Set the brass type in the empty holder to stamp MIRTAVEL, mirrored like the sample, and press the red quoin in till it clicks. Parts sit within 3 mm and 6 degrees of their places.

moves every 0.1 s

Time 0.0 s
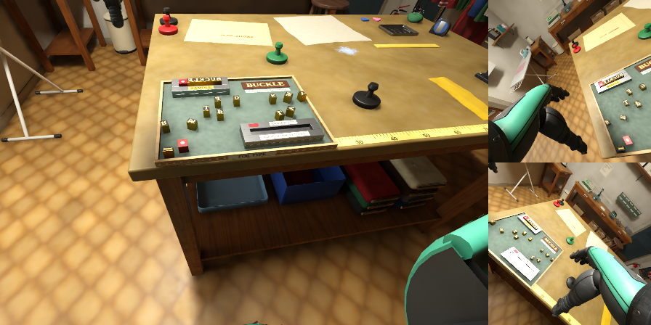C549 R565509353500600499463500593096t515488623i521606624m504606625r487607622l472604602e615519288 L453527357500600500538500407096t515512623i521394624m504394625r487393622l472396602e416515272 E478540

hold
Lm500502500
Li498500500m500519499r500511501l500502501
Li496500500m500544485r500542494l502524507
Li495500500m501554462r502563467l506554496
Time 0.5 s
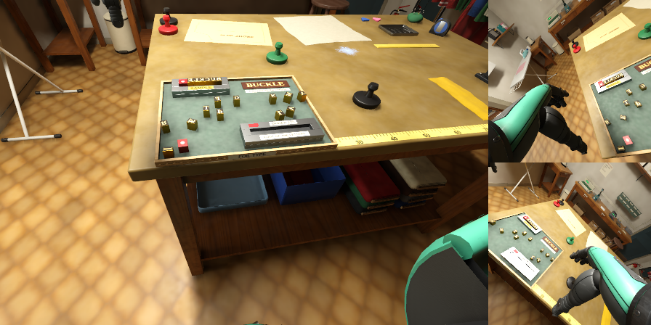C549 R565509353500600499463500593096t515488623i521606624m504606625r487607622l472604602e615519288 L453527357500600500538500407085t515512623i518395624m504429616r487425619l473412608e416515272 E478540

Lm502540457r503549448l507560468
Li498500500m502516470l505537455
Lm501504488r501503481l501510466
Lm500501494l500500486
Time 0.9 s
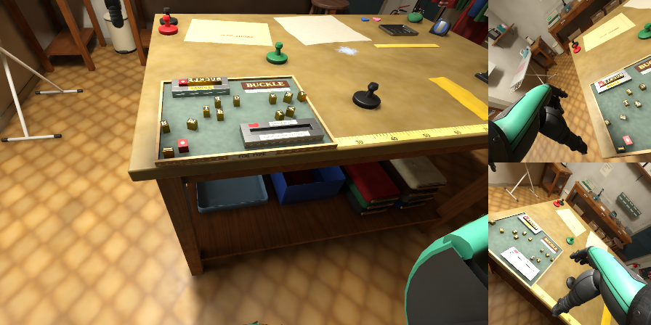C549 R565509353500600499463500593096t515488623i521606624m504606625r487607622l472604602e615519288 L453527357500600500538500407072t515512623i515395624m506456578r490460571l479462564e416515272 E478540

Lm500500496r500500495l500499494
Lm500500497 B501499496
B503495485
B506490471
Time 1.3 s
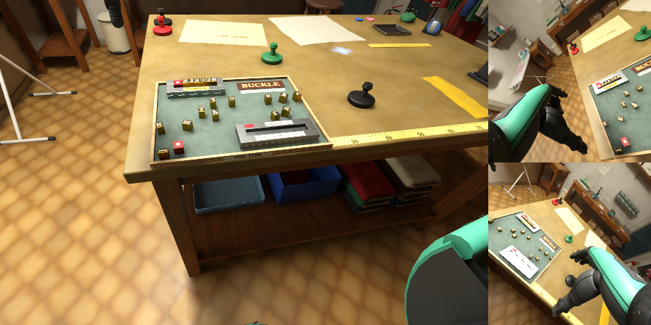C549 R565508353500600500462500593096t515488623i521606624m504606625r487607622l472604602e615519290 L453527357500600500538500407072t515512623i515394624m506456575r490460566l479461560e415515271 E478540

B509485457
B512480445
B514477436
B514475430
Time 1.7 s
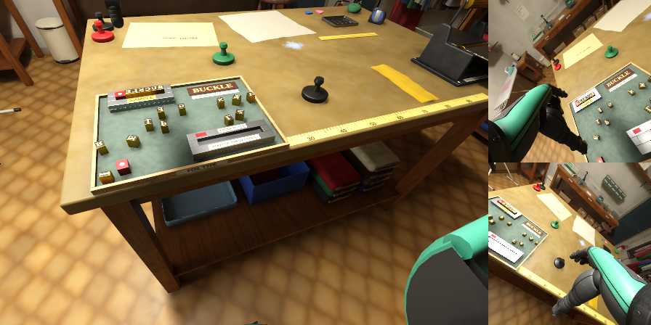C549 R565509353500600499463501593096t515488623i521606624m504606625r487607622l472604602e615519288 L453527357500600500538500407072t515512623i515394624m506457575r490460566l479461560e416515272 E478540

B514474427
B514474427
B514475430
B513478436
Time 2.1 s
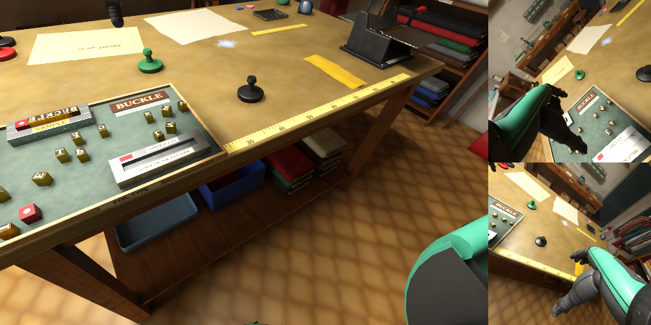C549 R565509353500600499463500593096t515488623i521606624m504606625r487607622l472604602e612519289 L453527357500600499537500407072t515512623i515394624m506457575r490460566l479461560e413515269 E478540

R499499499 B511481446
B509485457
B506490471
B503495486
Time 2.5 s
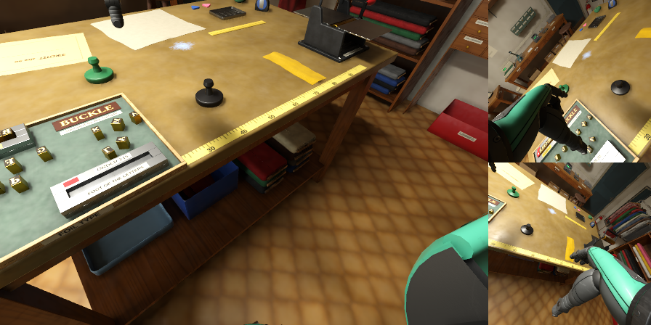C549 R565509353500600499463501593096t515488623i521606624m504606625r487607622l472604602e614519288 L453527357500600499538499407072t515512623i515394624m506457575r490460566l479461560e415515271 E478540

hold
hold
hold
hold
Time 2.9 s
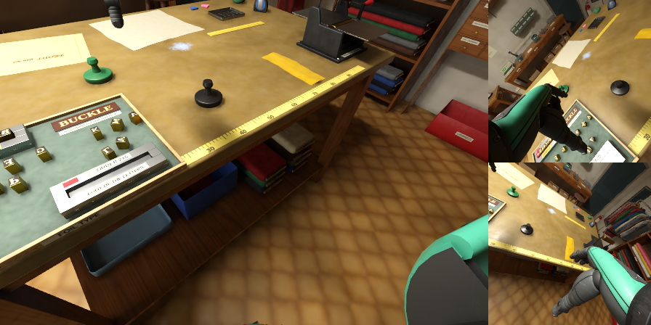C549 R565509353500600500463500593096t515488623i521606624m504606625r487607622l472604602e615519288 L453527357500600500538500407072t515512623i515394624m506457575r490460566l479461560e416515272 E478540

hold
E504499
E523496
E553489
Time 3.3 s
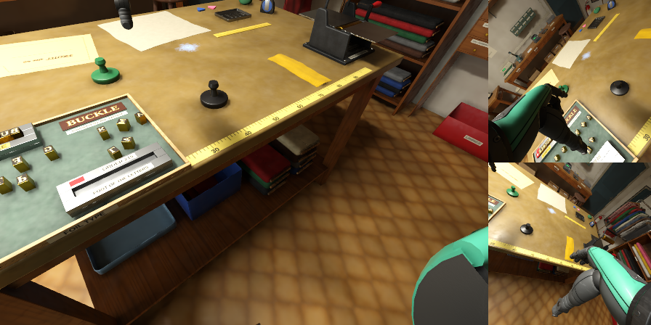C549 R568509352500600499465501594096t515488623i521606624m504606625r487607622l472604602e616519285 L456527358500600500535500406072t515512623i515394624m506457575r490460566l479461560e416516274 E479540

E588483
E615477
E628474
E625475
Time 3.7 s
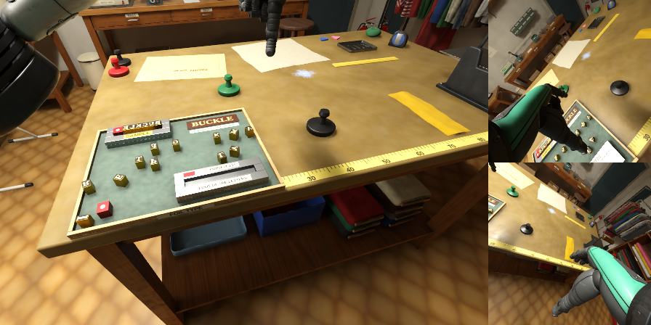C544 R616510304500600500513501599096t515488623i521606624m504606625r487607622l472604602e628521223 L521529363500600500487500401072t515512623i515394624m506457575r490460566l479461560e446517308 E508534

E605479
E572486
hold
hold
